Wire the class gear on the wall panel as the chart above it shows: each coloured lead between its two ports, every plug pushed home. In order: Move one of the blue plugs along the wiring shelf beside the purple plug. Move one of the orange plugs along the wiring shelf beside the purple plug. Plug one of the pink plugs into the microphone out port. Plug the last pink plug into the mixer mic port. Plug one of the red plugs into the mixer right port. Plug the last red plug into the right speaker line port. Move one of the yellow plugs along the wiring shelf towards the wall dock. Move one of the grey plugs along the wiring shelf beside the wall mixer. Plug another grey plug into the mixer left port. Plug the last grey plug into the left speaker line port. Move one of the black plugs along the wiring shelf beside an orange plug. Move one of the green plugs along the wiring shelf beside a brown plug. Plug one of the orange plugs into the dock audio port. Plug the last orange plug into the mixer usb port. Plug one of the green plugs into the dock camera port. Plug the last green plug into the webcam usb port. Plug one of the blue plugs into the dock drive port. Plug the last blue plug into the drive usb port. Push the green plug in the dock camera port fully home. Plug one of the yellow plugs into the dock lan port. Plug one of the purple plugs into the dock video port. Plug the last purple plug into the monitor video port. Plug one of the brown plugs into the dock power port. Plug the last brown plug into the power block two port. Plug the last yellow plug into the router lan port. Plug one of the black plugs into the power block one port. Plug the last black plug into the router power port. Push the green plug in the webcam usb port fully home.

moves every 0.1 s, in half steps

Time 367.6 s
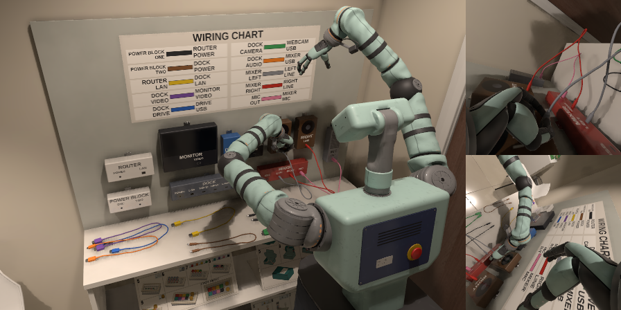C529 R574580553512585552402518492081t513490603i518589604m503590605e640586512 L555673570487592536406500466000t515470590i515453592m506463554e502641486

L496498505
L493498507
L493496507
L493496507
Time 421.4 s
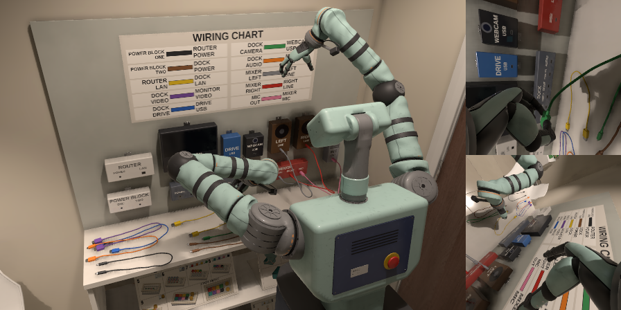C529 R558580546512585552402518493081t513490603i518589604m503590605e623586504 L500687508442580486523500403005t514474591i515450592m505462552e466629463

L443554476503492493500t503482489i504517488
L435546477504494495500t502486492i503513492m500500499
L433544476504496495500t501490494i502510494
L431542477502496496500
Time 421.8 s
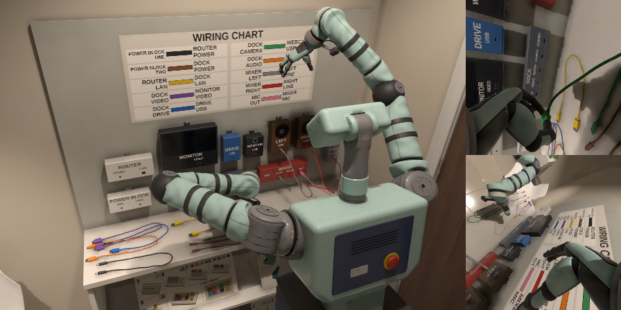C529 R557580546512585552402518493081t513490603i518589604m503590605e623586504 L487697504446583485527501404005t515474591i515450592m505462552e456638451

L432542479502496496500t501490495
L434542478504496495500
L434544478t501488495i502511494m500500501
L435544479503498498500
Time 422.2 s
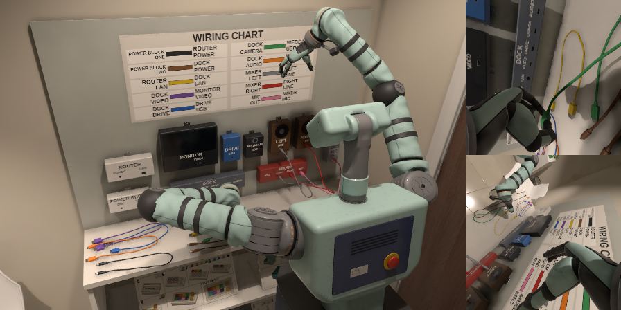C529 R557580546512585552402518493081t513490603i518589604m503590605e623586504 L470709499449585485530501405006t515474591i515450592m505462552e450642437

L438550480502498496500t502486493i503512492
L444556483t502484491i503514491
L454556486502500499500t502482490i504516489
L460554488t502480488i504518488e499518491
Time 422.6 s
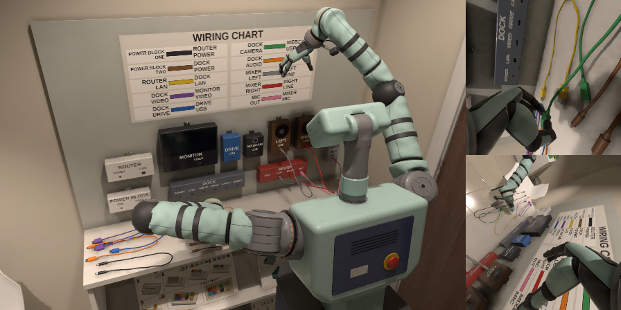C529 R557580546512585552402519493081t513490603i518589604m503590605e623586504 L458722496450586485531502405005t515474591i515450592m505462553e447646428

L472544490t502478486i504519486e500512500
L481534494e500516500
L488524496t503480488i504518488e501514502
L494518495t502484492i502515491m500500499
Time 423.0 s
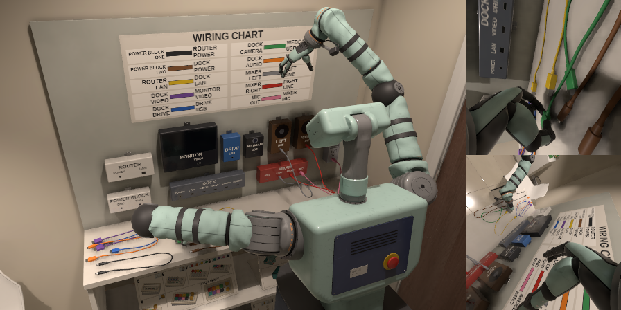C529 R557580546512585552402519493081t513490603i518589604m503590605e623586504 L453730495450586485531502405005t514473591i515450592m505462553e447649428

L497508495t502489494i502511494
L502500499t501490495i501510495
hold
Li500510494m500500501
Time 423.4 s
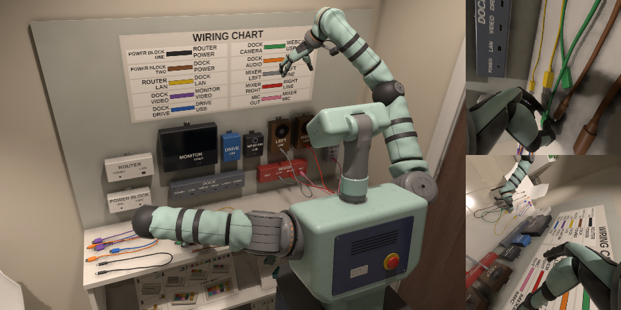C529 R557580546512585552402519493081t513490603i518589604m503590605e623586504 L453731494450586486531502405006t514474591i515450592m505462552e447650428

hold
hold
L502494499
hold
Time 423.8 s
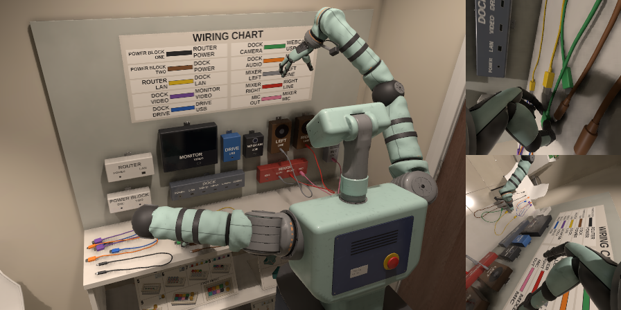C529 R557580546513585552402519493081t513490603i518589604m503590605e623586504 L453731494450586486531502405006t514474590i516450592m505462553e447650428

hold
hold
Lt501495498i500505498
Lt500499500i500501500
L502496499t500501500i500499500
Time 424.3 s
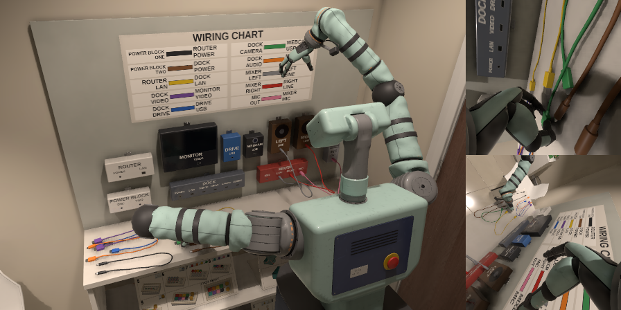C529 R557580546512585552402519493081t513490603i518589604m503590605e623586504 L453731494450586486531502405006t514474591i515449593m505462553e447649428

Lt500502500i500498500
Lt500503500i500498500
Lt500503500i500497500
Lt500504500i500494499m500501504
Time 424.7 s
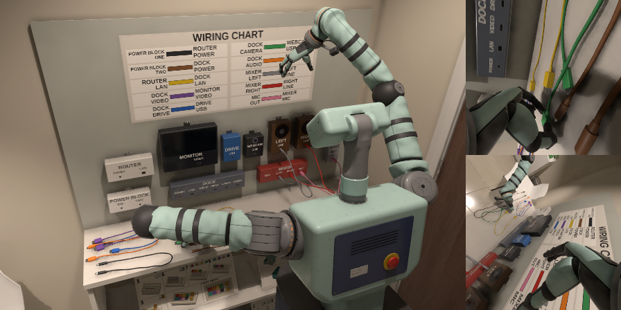C529 R557580546512585552402519493081t513490603i518589604m503590605e623586504 L453731494450586486531502405011t514478591i516447593m505462553e447649428

Lt500502500i499495499m500502506
Lm500502506
Lt500499500i499499500m500500505
Lm500500504
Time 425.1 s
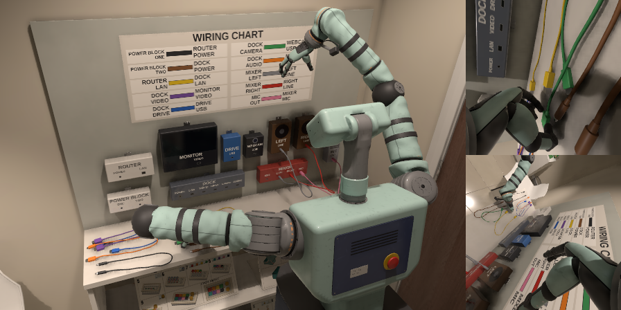C529 R557580546512585552402519493081t513490603i518589604m503590605e623586504 L453731494450586486531502405014t514479591i515442592m505464559e447649428

hold
Lm500500502
hold
L502490499
L502476499
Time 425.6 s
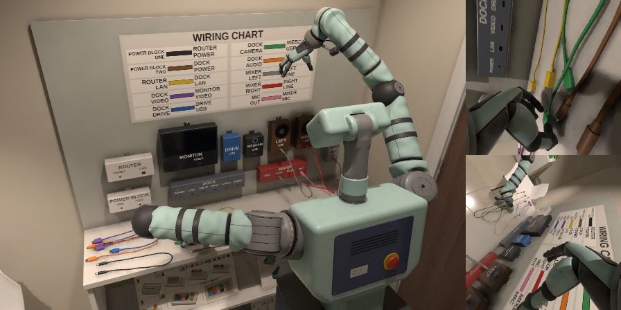C529 R557580546513585552402519493081t513490603i518589604m503590605e623586504 L453730494450586485531502405013t514478591i514442592m505464562e447649427

L502462499
L502450499501498502500
L499436503499498506500
L492422510495500511500
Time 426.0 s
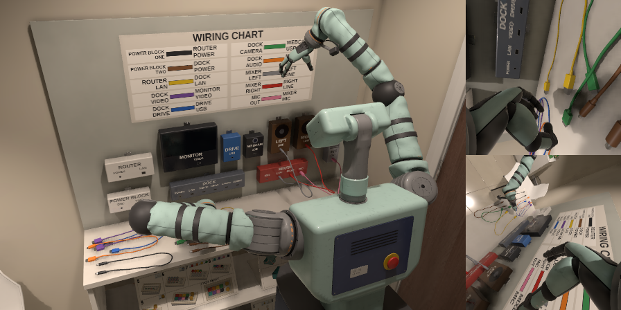C529 R557580546513585552402519493081t513490603i518589604m503590605e623586504 L452718495448584485532502405013t514478591i514442592m505464562e447644425

L486416512493500515500
L485412513491498516500
L488430511492498513500
L495466506
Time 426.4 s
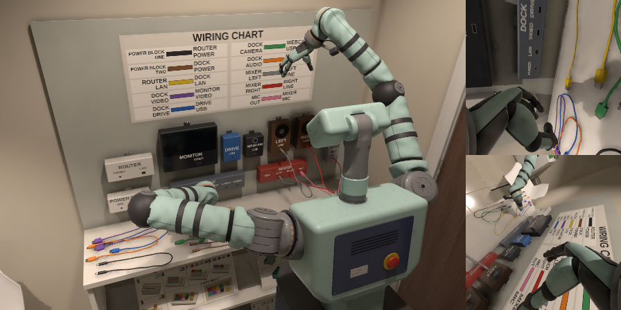C529 R557580546512585552402519493081t513490603i518589604m503590605e623586504 L449702498441578480532500405013t514478591i514442592m505464562e447637425

L500490500499500503500
hold
hold
B500502500
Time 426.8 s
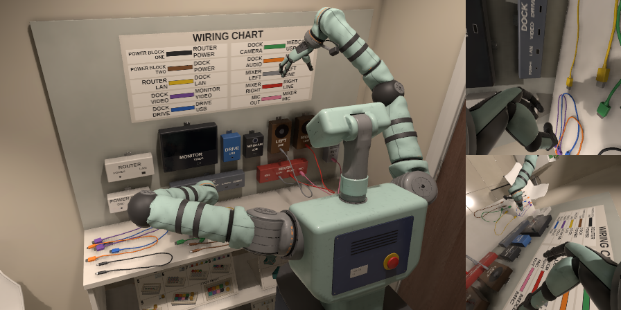C529 R557580546512585552402519493081t513490603i518589604m503590605e623586504 L448702498440578480532500405013t514478591i514442592m505464562e447637425

B500510500
B500520500
B500530500
B500540501
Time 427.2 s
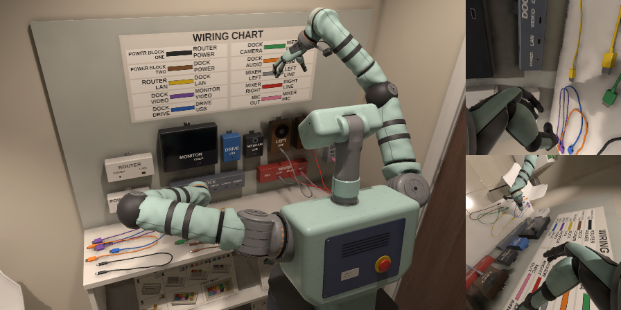C529 R552580544512585551402518493081t513490603i518589604m503590605e615586501 L442701495440577480532500405013t514478591i514442592m505464562e440637422

B501549501
B501556501
B500560501
B500564501
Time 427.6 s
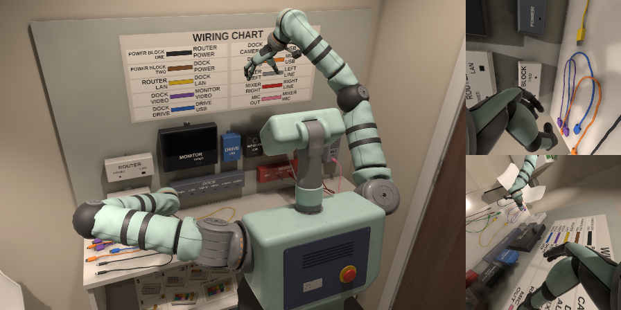C529 R527580535512585552402518493081t513490603i518589604m503590605e592586493 L418702487440578480532500405013t514478591i514442592m505464562e417637414

B501566501
B501565501
L500498500 B500563502
B500560502
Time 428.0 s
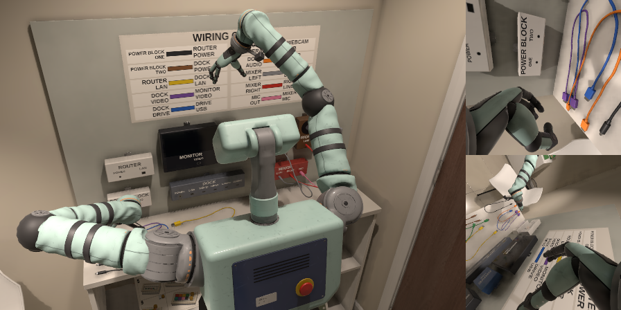C529 R495580524512585552402519492081t513490603i518589604m503590605e565586484 L387702475440578480533500405013t514478591i514442592m505464562e390637404

B500555501
B500548500
B500539500
B501530501
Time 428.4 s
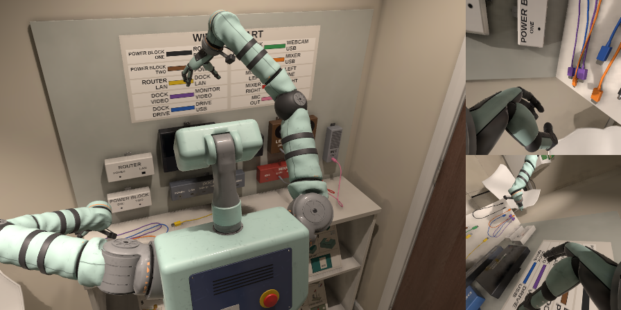C529 R478580517512585552402519492081t513490603i518589604m503590605e545586477 L370702468441578480533500405013t514478591i514442592m505464562e370637396

B501520501
B500509500
hold
hold
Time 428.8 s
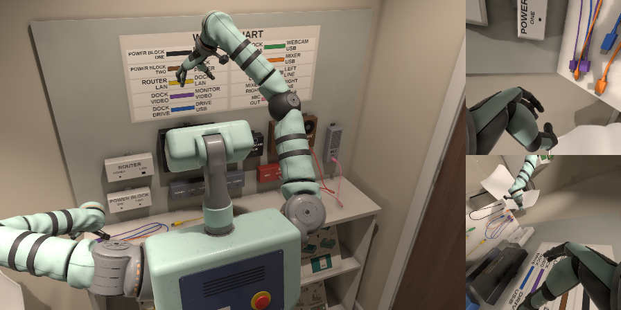C529 R474580516512585552402518492081t513490603i518589604m503590605e540586475 L365702467440578480533500406013t514478591i514442592m505464562e365637394

hold
hold
hold
hold
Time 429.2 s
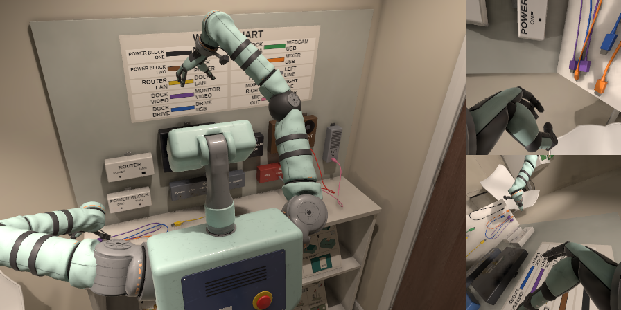C529 R473580516512585552402519492081t513490603i518589604m503590605e539586475 L365702467440578480533500406013t514478591i514442592m505464562e365637394

hold
hold
hold
L541492513503498501500
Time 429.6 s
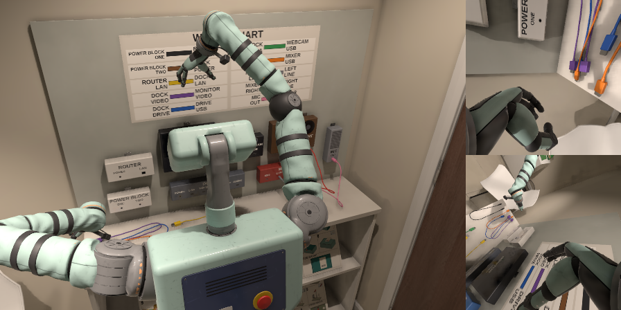C529 R474580516512585552402518492081t513490603i518589604m503590605e539586475 L366702467440578480533501406013t514478591i514442592m505464562e365637394

L574496527506496501500
L561530521
L531568510503500501500
L511578502
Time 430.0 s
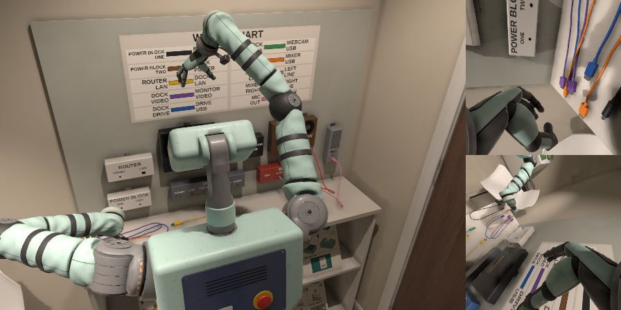C529 R474580516512585552402518492081t513490603i518589604m503590605e539586475 L377712471440578481534503406013t514478591i514442592m505464562e367645405

L503568498e508536522
L503538498e506518515
Le503508505
hold
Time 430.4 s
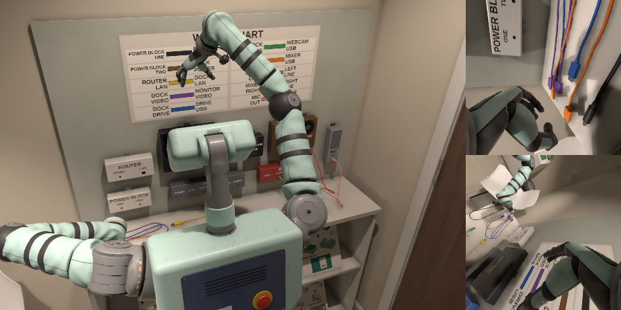C529 R473580516512585552402519492081t513490603i518589604m503590605e539586475 L377719471440578481534504406013t514478591i514442592m505464562e368650407

hold
L502516499503504491500
L500536500506508481500
L500538500506508484500
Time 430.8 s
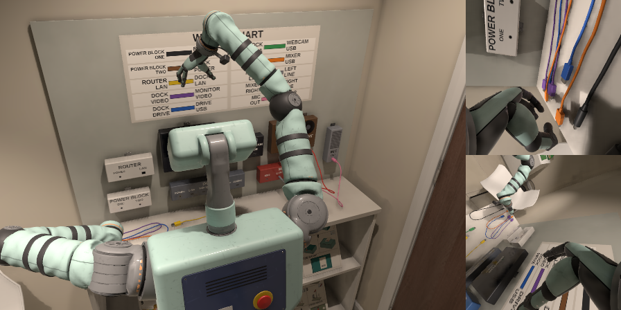C529 R474580516512585552402519492081t513490603i518589604m503590605e540586475 L377725472447583485531503405013t514478591i514442592m505464562e367651405

L502530499503506491500
L503522498502502496500
L502516499
L502512499
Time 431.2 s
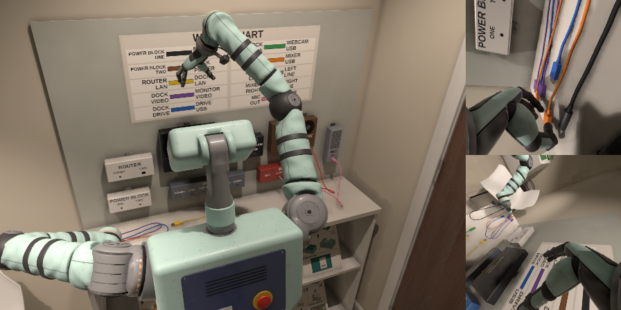C529 R474580516512585552402519492081t513490603i518589604m503590605e540586475 L377730472449585487530504405013t514478591i514442592m505464562e367654404

L502508499
L502502499
Lt501500500
hold
Lt501501500
Lt501498500i500503500
Lt501496500i500505500
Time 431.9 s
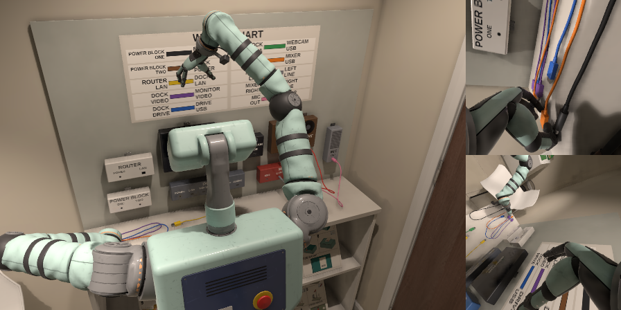C529 R474580516512585552402519492081t513490603i518589604m503590605e539586475 L377731472449585487530504405012t514478590i514443592m505464562e367654405

hold
L502498499i501505500
Lt501498500i501505500
Li501505500
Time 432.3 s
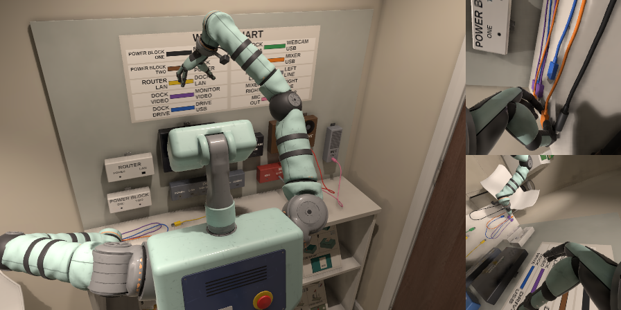C529 R474580516512585552402519492081t513490603i518589604m503590605e539586475 L377731472449585487530504405007t514474590i515447592m505464562e367654405

Lt500501500i500502499
Lt501496498i501505497m500500498
Lt501492496i502508495m500500497
Lt501491496i501509495
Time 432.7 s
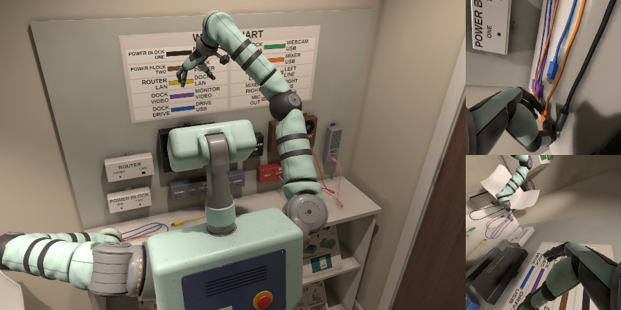C529 R474580516512585552402519492081t513490603i518589604m503590605e539586475 L377731472449585487530504405005t514474590i515449591m505464561e367654405

Lt501490496i501510495m500500497
Lm500500497
Li502509496
Li502510495m500500497
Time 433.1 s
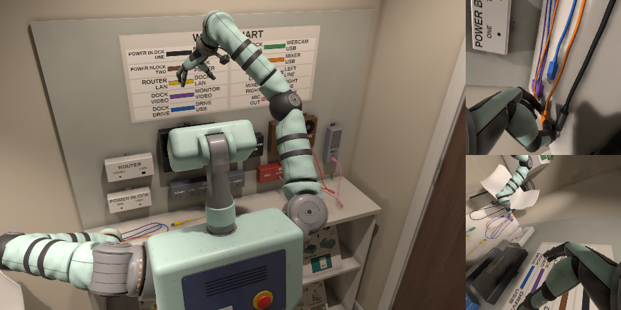C529 R474580516512585552402518492081t513490603i518589604m503590605e539586475 L377731472449585487530504405005t514474590i515449591m505464557e367654405

hold
L502496499t502488494i502512493m500500497
L502486499t503481490i504518489
L502474499t503482490m500499498
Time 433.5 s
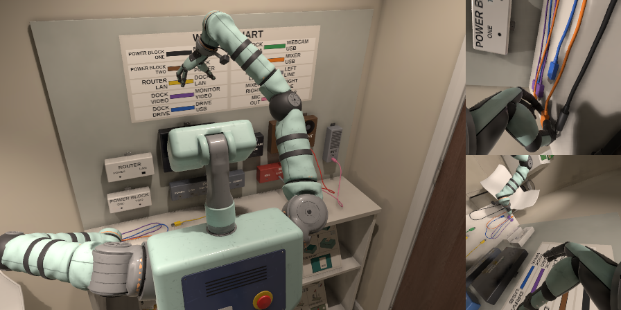C529 R474580516512585552402519492081t513490603i518589604m503590605e539586475 L377730472449585487530504405005t515474590i515450591m505463554e367654404

L502460499t502485493i503514492
L503446498t501489495i502510495m500499498
L503426498t501490495e494456492
L502408499e496444491
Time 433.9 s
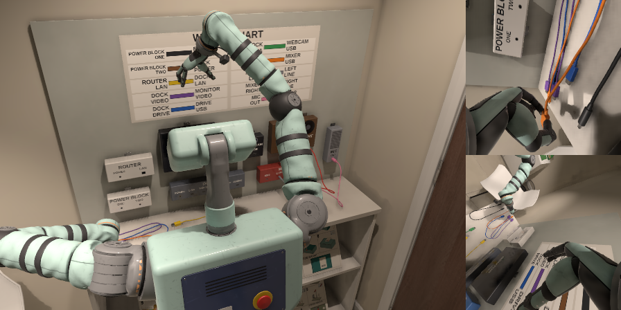C529 R474580516512585552402519492081t513490603i518589604m503590605e539586475 L377719472449585488530504405006t515474590i515450592m505462552e366647402

L502396499t501487494i502512494
L503398501t501485493i502514492m500500501
L503436498t501483491i503515490
L502476499t502481489i504517488
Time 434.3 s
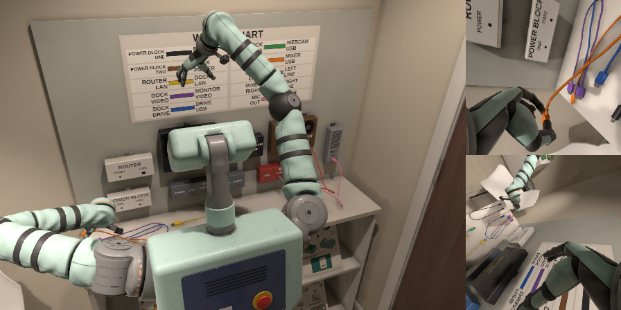C529 R474580516512585552402519492081t513490603i518589604m503590605e539586475 L377701472449585488530504405005t515474590i517450592m505462552e365637398

Lt502483490
Lt502487493i501513492m500499499
Lt502490495i502510494
hold
